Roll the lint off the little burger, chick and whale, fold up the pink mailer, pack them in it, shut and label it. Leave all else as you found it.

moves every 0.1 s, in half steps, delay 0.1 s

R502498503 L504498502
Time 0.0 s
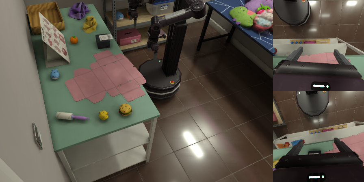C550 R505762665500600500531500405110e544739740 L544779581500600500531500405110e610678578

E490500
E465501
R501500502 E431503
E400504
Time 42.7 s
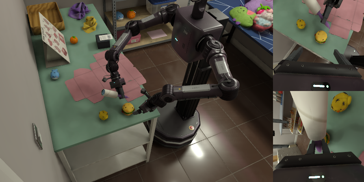C550 R491790478533567434436568537021e506723587 L519775449456582538565500576110e622696422

R506462487519560467500
R513456486521572454500
R516458485518572446500
R513466486516568441500
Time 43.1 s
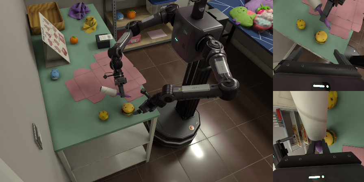C550 R492783475523569432471572563021e506727591 L519776449457582538565500576110e622696422

R511472485515566437500
R512478483514564434500
R512484483514562434500
R510490483516562435500
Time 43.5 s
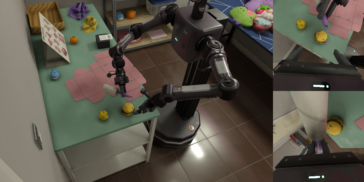C550 R494777471520568429547557567021e509732590 L519776449457582538565500576110e622696422

R512496479516562435500
R509502475516564435500
R508508473516566435500
R508516468517566438500
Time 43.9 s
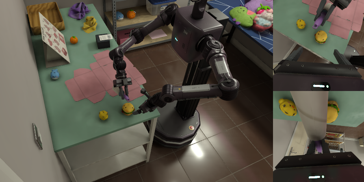C550 R496777466519567428592514537021e513737584 L519776449456582538565500576110e622696422

R508520464516568441500
R506526457512572448500
R504532451507576455500
R502534457498576466500
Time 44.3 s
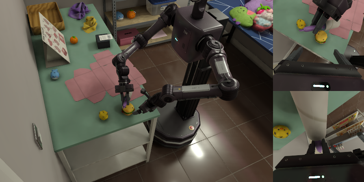C550 R497781458512568428597475492021e520743576 L519776449457582538565500576110e622696422

R497536468490572478500
R491538487492546490500e531530505
R487536499
R492526499
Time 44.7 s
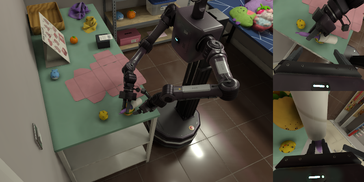C550 R496791450488565425575457450021e530753575 L519775449456582538565500576110e622696422

R505514489
R513508486
R515504487
R520488489
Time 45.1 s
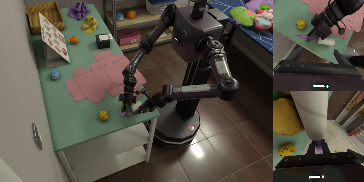C550 R496795448488565425575457450021e531752573 L519776449457582538565500576110e622696422

R524466495
R510442518
R487430544
R469440574
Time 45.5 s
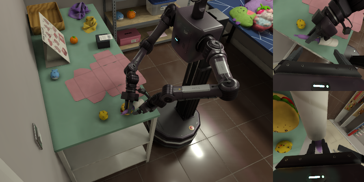C550 R499786448488565425575457450021e531753573 L519776449456582538565500576110e622696422

R461454592
R458462597
R460464589e480498555
R477478556
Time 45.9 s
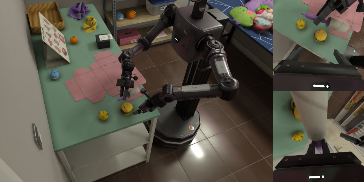C550 R491776467487565425575457450021e528755585 L519775449457582538565500576110e622696422

R493492521
hold
hold
R503502523501472527500 L478524519511518509500
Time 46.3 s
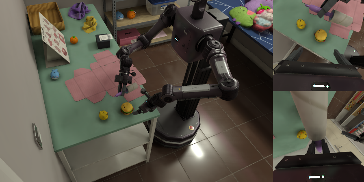C550 R489775471488565425576457450021e526754590 L519776449456582538565500576110e622696422

R505506546501444555500 L458548536524536520500
R504510554501434566500 L449558541525538522500
R506510551501434566500 L452552538521532522500
R508506550498436567500 L474532523513518515500
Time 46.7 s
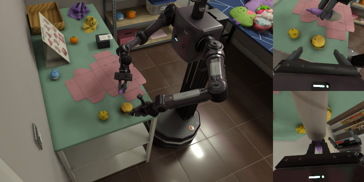C550 R489777480493562422599493486021e523752601 L510786456458569559581499558110e611701423

R510506551497436569500
R512506551495436570500
R509506552494438572500 L503496503
R506508551491440573500 L498498504500500500500
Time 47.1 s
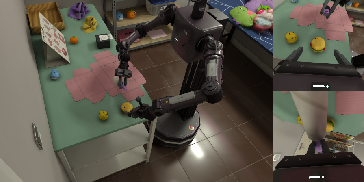C550 R491778491500558418584544531021e520747615 L508788457458564564584500554110e606705424

R504510550489440572500
R506510551489442572500
R507508552487442573500
R510506551484442574500 L504498502
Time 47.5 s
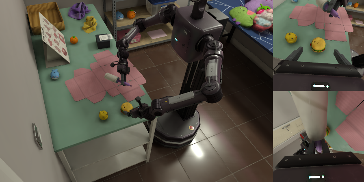C550 R492781502507553416529580553021e520741627 L508788457458564564584500554110e606705424

R508506550483444576500
R508508550482446575500
R507510552482448575500
R507508552479448576500
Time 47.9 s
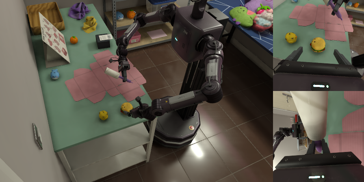C550 R494783512514548414460583540021e521735637 L508788457458564564584500554110e606705424

R507506547479452572500
R505504528487470544500
R502502510495490515500
R502500501
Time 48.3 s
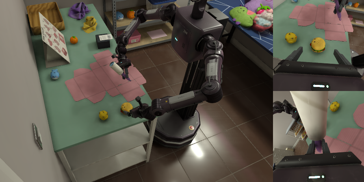C550 R495784520519545413422561514021e522730643 L508788458458564564584500554110e606705424

R502498501500500500500
L500504504
R502498501 L488534521
L476564539
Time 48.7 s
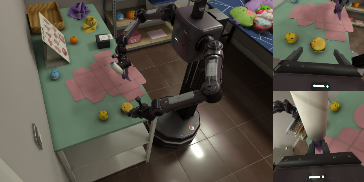C550 R495784520519545413422561514021e522730643 L507790458458564564584500554110e606705424

L466574555
L465566559
L473548549
L483528532
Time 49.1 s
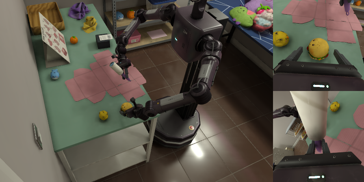C550 R495784520519545413422561514021e522730642 L500805470459564565584500554110e595714429

R504498502499500502500 L493512515
hold
hold
L502498501500500500460
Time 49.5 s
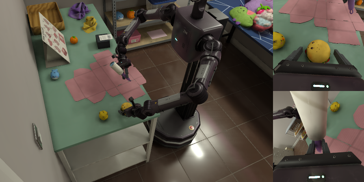C550 R495784520519544412422561514021e522730643 L498808472458564564584500554110e592717431

L502498501500500500460
L502498501500500500460
L502498501500500500463
hold
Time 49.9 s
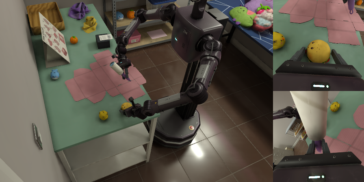C550 R495784520519544412422561514021e522730643 L498808472458564564584500554085e592717431

hold
hold
L502498501500500500497
hold
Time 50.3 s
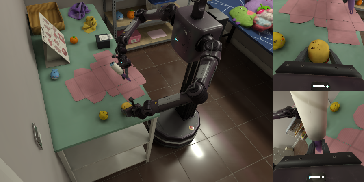C550 R495784520519544412422561514021e522730643 L498808472459564564584500554068e592717431

hold
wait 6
L502464501
L502428501
L501412498
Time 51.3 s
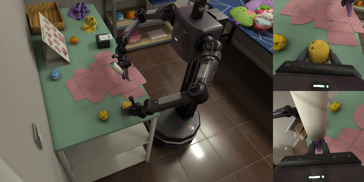C550 R495784520519544412422561514021e522730643 L498803472458564564584500554068e593716430

L504414502
R502498501 L502414501
L502422501
L502452501
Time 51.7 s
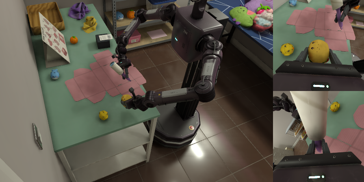C550 R495784520519544412422561514021e522730643 L498784472458564564584500555068e598707427

L502484501
hold
hold
hold
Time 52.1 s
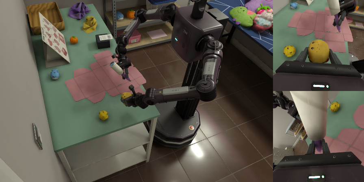C550 R495784520519544412422561514021e522730643 L498780472459564564584500554068e599704426

hold
hold
hold
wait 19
R502464501
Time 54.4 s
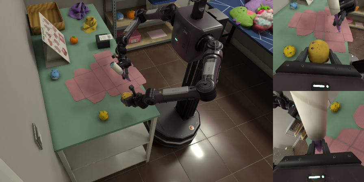C550 R495784520519544412422561514021e522730643 L498780472459564564584500554068e599704426

R502430501
R502418501
R502424501
R502452501
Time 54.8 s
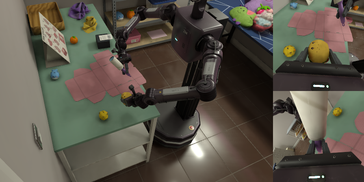C550 R495770520519545412422561514021e522726645 L498780472459564564584500554068e599704426

L502498501
hold
hold
hold
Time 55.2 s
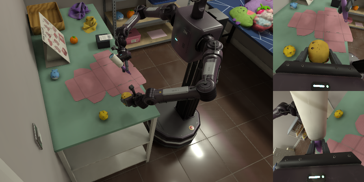C550 R495767520519545413422561514021e522724646 L498780472459564564584500554068e599704426

R504498502
hold
hold
hold
B501498498
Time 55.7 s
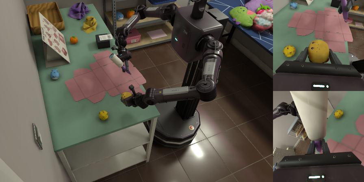C550 R495767520519544412422561514021e522724646 L498780472459564564584500554068e599704426

B503493494
B506485488
B510476482
B513468475
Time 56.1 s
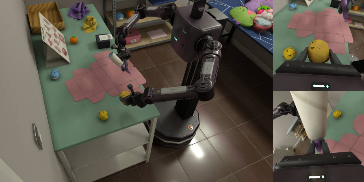C550 R492766524517545412422560515021e521724650 L495780476460564565585500553068e595704429

B516461469
B518455465
B520450461
B522446457
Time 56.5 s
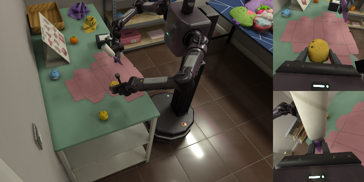C550 R479767544511545411423561521021e517724670 L478781496465564568589500546068e570704443

B523441453
B524438451
B525436450
B525435449
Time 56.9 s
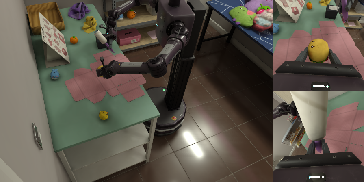C550 R458767587497545411428561533021e515724703 L449781540476564573595500532068e536704470

B524436449
B524437451
B524440453
B523443455
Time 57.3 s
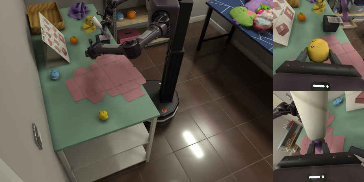C550 R445767628485544412433561542021e518724738 L430781582486564575598500519068e503704505

B521447458
B519452462
B516458467
B514465472
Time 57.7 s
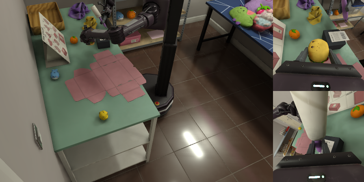C550 R437767673472544415440561552021e525724768 L416781631497565576600500504068e479704539

B511473478
B508481484
B505488491
hold
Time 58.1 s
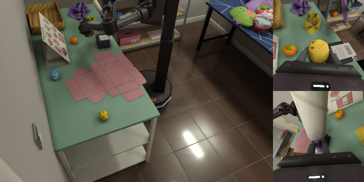C550 R436767694466544417443561555021e530724783 L412780653502565576600500497068e469704557

hold
B500500500
hold
hold
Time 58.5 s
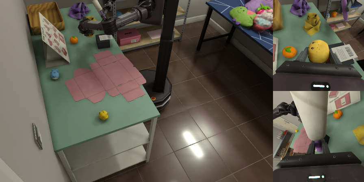C550 R436766696465545417444561556021e530724784 L412780655503564577600500496068e468704559

hold
hold
hold
hold
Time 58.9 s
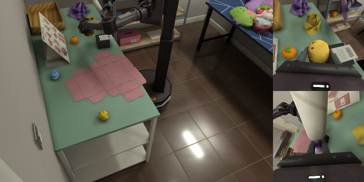C550 R436767697465544417444561556021e530724784 L411780656503564576600500496068e468704560

hold
hold
L476542511500494500500
L455584519500490500500
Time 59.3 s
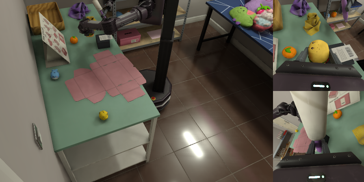C550 R436767697465544417444561556021e530724784 L411780656503564576600500496068e468704560

L463596517500490500500
L481582508500490502500
L496566501500492502500
L502550498
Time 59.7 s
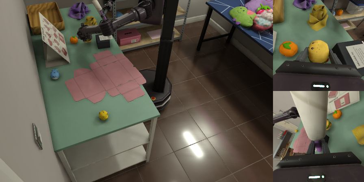C550 R436767697465544417444561556021e530724784 L404799659498564577600500503068e463714569

L504534499
L502522500500500500540
L500508500500500500540
L502502500500500500540
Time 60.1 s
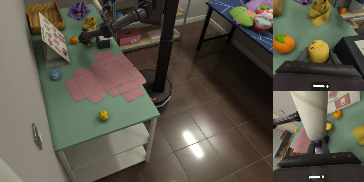C550 R436767697465544417444561556021e530724784 L404807659496564577600500505068e463719572

L504498497500500500540
L504498497500500500540
L502498500500500500535
hold
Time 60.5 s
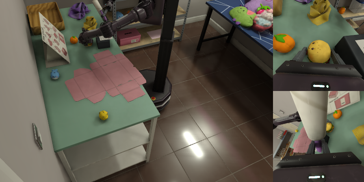C550 R436767697465544417444561556021e530724784 L404808659497564577600500505089e463719572

hold
hold
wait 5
L503496495
L503480481
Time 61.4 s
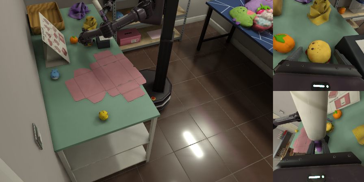C550 R436767697465544417444561556021e530724784 L404808659497564577600500505110e463719572

L504462467
L505454460
L505452460
L503446463500500500500
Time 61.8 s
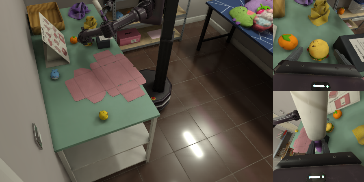C550 R436767697465544417444561556021e530724784 L404801653496564577600500505110e465715566

L504438467
L504436467
L504440469
L505462481
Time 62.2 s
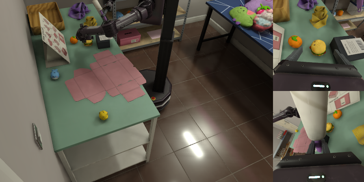C550 R436767697465544417444561556021e530724784 L404789645496564577600500505110e469708558

L503486493
hold
hold
B499501500
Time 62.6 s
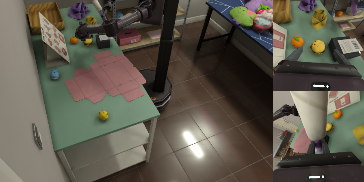C550 R436767697465544417444561556021e530724784 L404784643496564577600500505110e471706556

B495508502
B488521506
B480533510
B475540513
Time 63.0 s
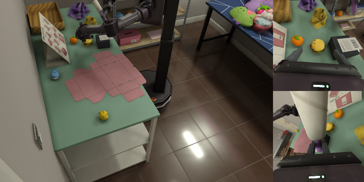C550 R437767693466544417443561555021e531724780 L406784639496565576600500505110e473706551

B475540513
B480533510
B488520505
hold
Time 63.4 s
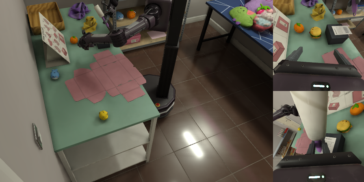C550 R444766667469545416441560554021e534724761 L415784612493564577600500509110e484706530

hold
hold
hold
hold
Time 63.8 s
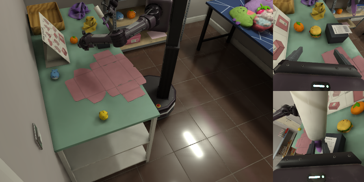C550 R443767669469544416442561553021e534724759 L414784613493565576600500509110e484706529

hold
hold
hold
hold
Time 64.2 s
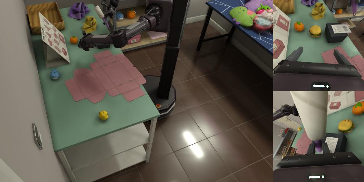C550 R444766667469545416441561554021e534724759 L415784611493564576600500510110e485706528

hold
R504500499 L504500499
R504512499e496516499 L504512497e497516505
R502526500e496530499 L502524500e497530505
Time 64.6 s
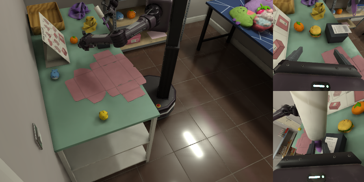C550 R444767667469544416441561554021e534724759 L415784612493564576600500509110e485706528

R500528500e496534499 L502530500e495534505
R500518500e495524497 L500518502e494524503
L502506500
R504500499
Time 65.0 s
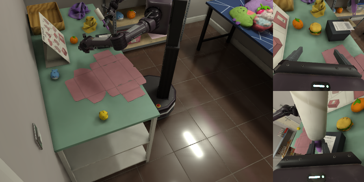C550 R444772667469544416441561554021e534730759 L415790612493564576600500509110e485712528

hold
hold
hold
R502486500 L473502465489468493500
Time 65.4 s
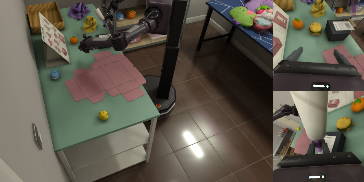C550 R444773667469544416441561554021e534730759 L415790612493564576600500509110e485712528

R502474500 L443504427478434487500
R504478499 L435504410476420487500
L437504410480418491500
L437502412485418496500
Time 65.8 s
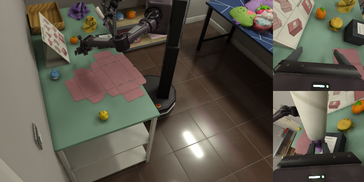C550 R444769667469545416441561554021e534729759 L403791597467575556584497554110e489711525

L435500410490418501500
L437500410495418507500
L439498410498418512500e488508512
L439496410501418518500e482510517
